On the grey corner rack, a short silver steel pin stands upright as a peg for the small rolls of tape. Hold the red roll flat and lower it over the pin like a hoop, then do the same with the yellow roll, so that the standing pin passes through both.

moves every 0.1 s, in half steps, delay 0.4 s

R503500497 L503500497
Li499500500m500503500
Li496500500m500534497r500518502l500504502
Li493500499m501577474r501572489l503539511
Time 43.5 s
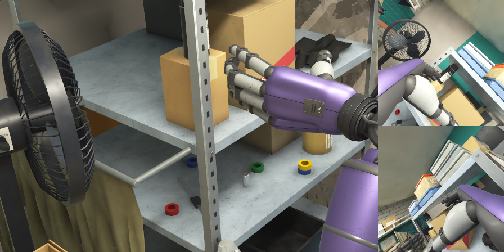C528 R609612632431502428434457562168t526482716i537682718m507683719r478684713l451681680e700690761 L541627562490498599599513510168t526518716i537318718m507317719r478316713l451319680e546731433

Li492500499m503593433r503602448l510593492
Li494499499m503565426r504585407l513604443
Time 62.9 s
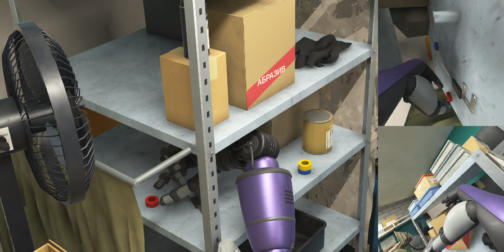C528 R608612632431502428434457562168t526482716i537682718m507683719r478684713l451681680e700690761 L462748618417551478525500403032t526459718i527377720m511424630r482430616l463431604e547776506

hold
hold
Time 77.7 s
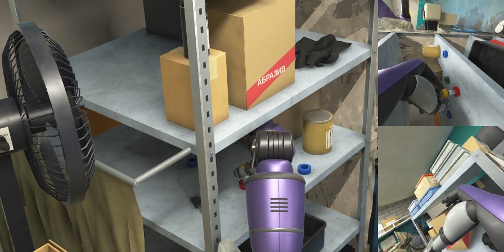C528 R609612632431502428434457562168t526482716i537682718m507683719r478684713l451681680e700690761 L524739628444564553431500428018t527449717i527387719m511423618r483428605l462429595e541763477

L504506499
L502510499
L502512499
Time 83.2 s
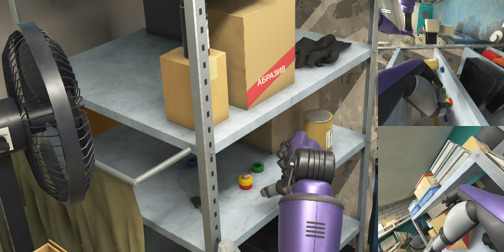C528 R609612632431502428434457562168t526482716i537682718m507683719r478684713l451681680e700690761 L544739603445564553431500428039t526464718i527373720m511424630r483430615l463431604e549763452

done
